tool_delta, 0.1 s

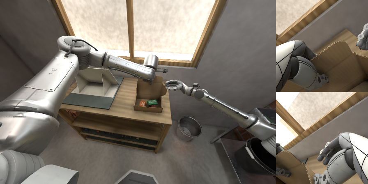R 223 453 552, -96 26 14, 14 0 99, 30, tips 15 30 134, 25 76 136, 6 76 135, -11 77 131. L 98 430 568, -1 100 -3, -14 -3 -99, 0, tips 17 -43 134, 26 -56 135, 6 -56 135, -11 -56 131. Base. Head 10 43. Camera 1398, 0 68 73, 100 0 0

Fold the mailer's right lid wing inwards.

R507486527501500500507t499494501i500500500m500500500 L499499506499500500500t503466483i495519490m500508495r500504498 B500500500
